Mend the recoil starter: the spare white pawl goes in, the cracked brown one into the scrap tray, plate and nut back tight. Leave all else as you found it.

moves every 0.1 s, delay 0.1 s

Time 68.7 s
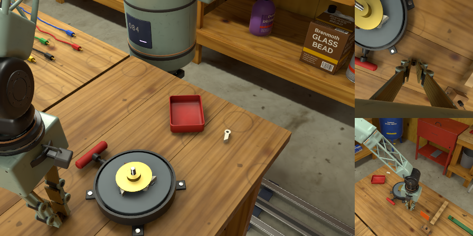C545 R439662336501600500462500408024e456501425

hold
hold
R501489500500501500518
R502478501499502500500
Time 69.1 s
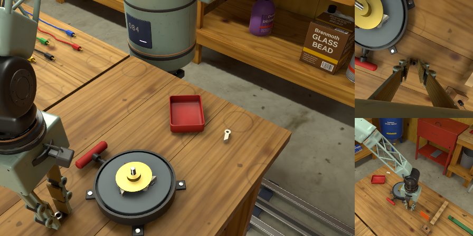C545 R439662336500600500462500408026e456501425

R508471504495508501500
R514472506490515501500
R521471510486522500500
R525472512483527498500
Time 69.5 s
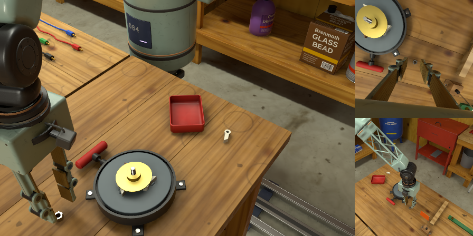C545 R443651337499600492450492413044e459489432

R529476513481528495500
R530479514481527493500
R523486511486520493500
R515492506491512495500
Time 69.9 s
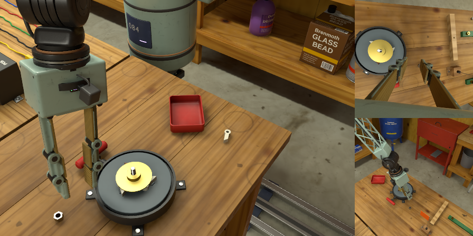C545 R455640343496594465420476446044e467471448

R510497503494508495500
R511496504495507495500
R510495504495508496500
R510495504494508496500
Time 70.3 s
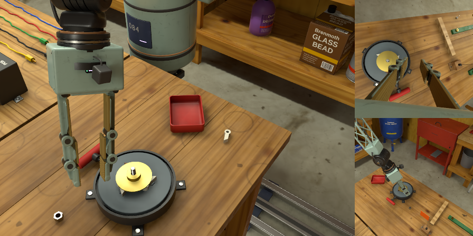C545 R460638346496589454410477462044e470466452

R514495506492510494500
R522495509489513490500
R529495511486515487500
R530499513485514486500
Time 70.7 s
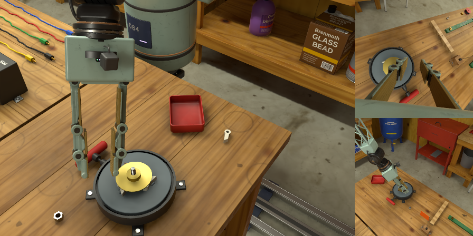C545 R466636349496583445404482480044e474464455

R528506513487512486500
R522516510491508490500
R513525506495503495500
R504526501
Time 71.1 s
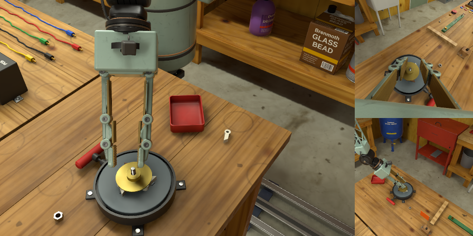C545 R478637354498572430400498500044e480466452

R501519500500500499460
R500509501500500499460
R500505500501500500460
R499502500501499500460
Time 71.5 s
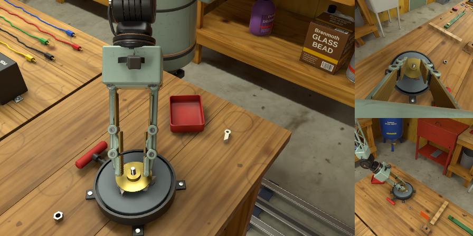C545 R479646354499570429400500501034e480473445

hold
hold
hold
hold
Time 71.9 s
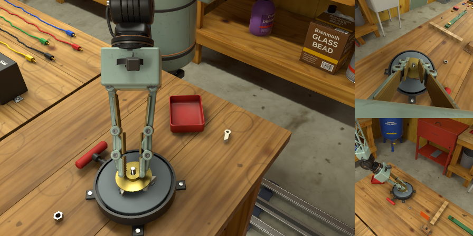C545 R479646355500571429400500501029e480472445

hold
R500492500
R501482500
R501470501
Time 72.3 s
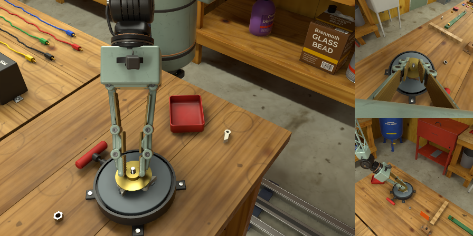C545 R479644354500571429400500501029e480472446

R504464503
R519473514500498500500
R534489525500495500500
R541506529499494500500
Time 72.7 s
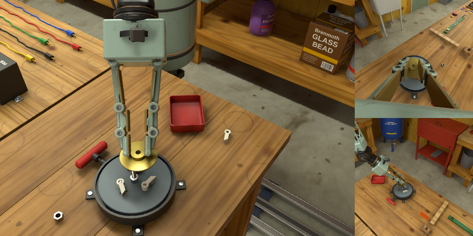C545 R484632359501571430400500498029e482461457

R542517530500493500500
R542524529500493499500
R539529527501493499500
R534533524501493499500
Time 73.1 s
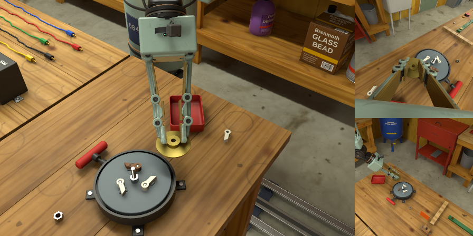C545 R502639371507570429401499490029e492463456

R528536520501494499500
R519535513
R510531507500498499500
R504523504
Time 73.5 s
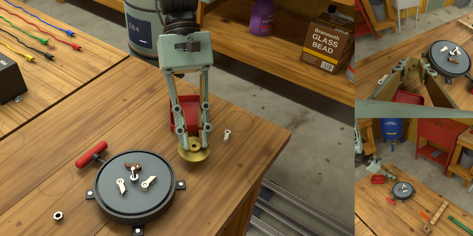C545 R513655379511570430401499484029e502478442

R501515501501499500515
R500508501501499500500
hold
hold
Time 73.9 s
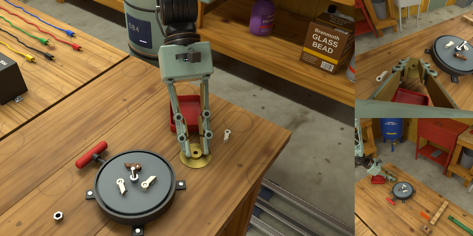C545 R513660379512570430402500482029e503482438

hold
hold
hold
hold
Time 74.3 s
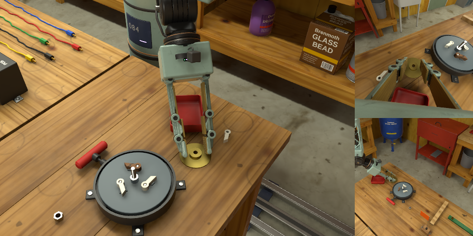C545 R513660380512571430402500482044e503482438

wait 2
R500490499500500500508
R498479498500501500500
R487469495501505500500
R475467489501510500500
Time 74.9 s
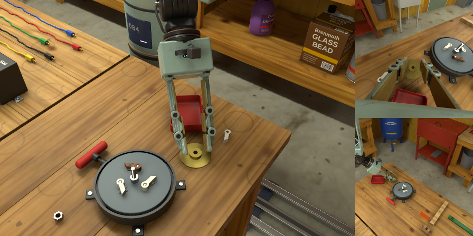C545 R513655379512570430401500483048e502478442

R465469484502514500500
R460475481502517500500
R455483479502519501500
R454489479502519501500
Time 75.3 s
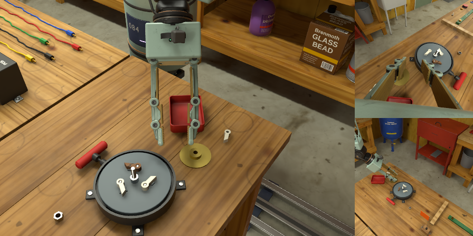C545 R496641372498572431400501505052e494464455

R456498480502517501500
R461506482501515501500
R475517488500510501500
R488524495500505502500
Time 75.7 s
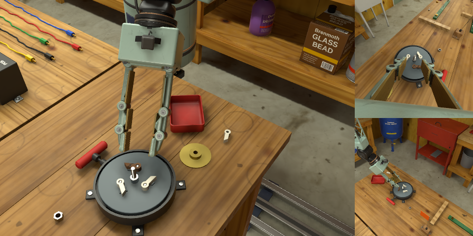C545 R480641364484575435403501525052e491465454

R496522498
R500515500
R500507501
hold
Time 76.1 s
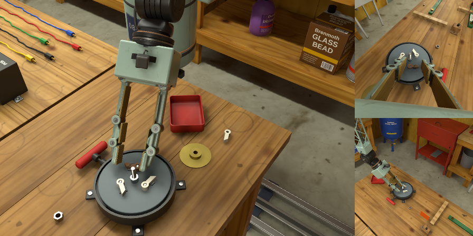C545 R478649363481575436404500529052e491472446

hold
R500500500500501500460
R500500500500501500460
R500500500500500500460
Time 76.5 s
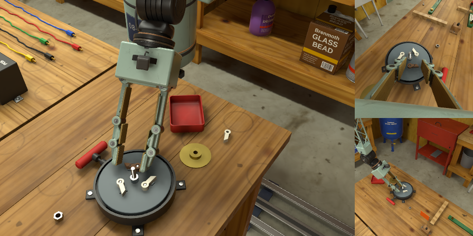C545 R477650363480574436405500530052e492472446

R500500500500500500460
R500501500500500500490
R500500500500500500490
R500500500500500500490
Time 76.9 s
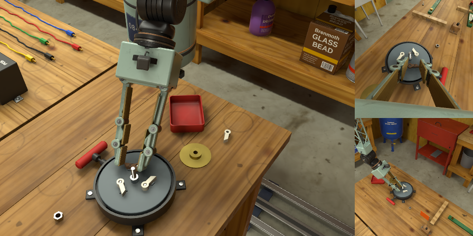C545 R477650363480574436405500530039e492472446

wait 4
R500493500
R500484501
R504474507501499500500
R510472514501497499500
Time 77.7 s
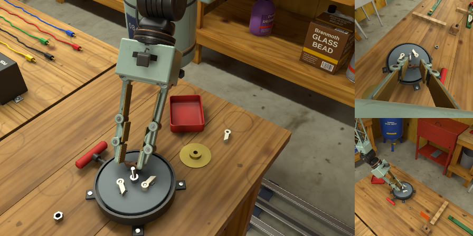C545 R478645363480574436404500530039e492467451

R519484528504495499500
R527500540507492498500
R532509545508490498500
R532512547509490498500
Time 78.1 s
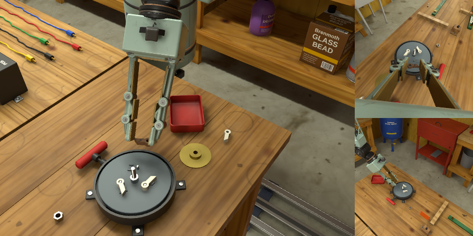C545 R485639374485577438403500523039e493461459

R531514546510489498500
R531514546510489498500
R530513544510489498500
R527511540509490498500
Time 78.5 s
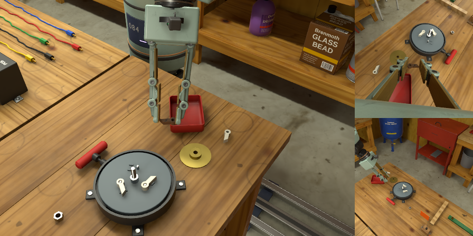C545 R498645394495584446400499508039e498458464

R520508530506493498500
R514505520503495499500
R507503509
R502502503502499499500
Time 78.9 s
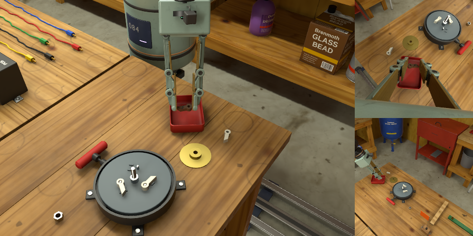C545 R507648408501588452400499497039e503457466

hold
hold
R501506500
R502514501
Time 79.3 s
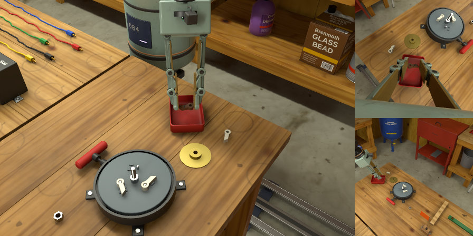C545 R508648408502588453400500496039e502457465

R501519500
R500519501
R500515500
R500511500500500500510
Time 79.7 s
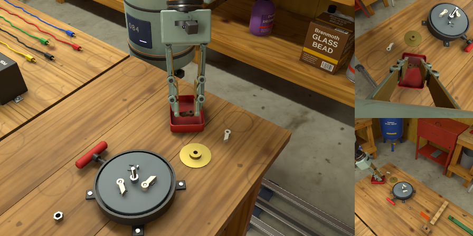C545 R508656409502588453400500496039e505464457

R500505500500500500507
hold
hold
hold
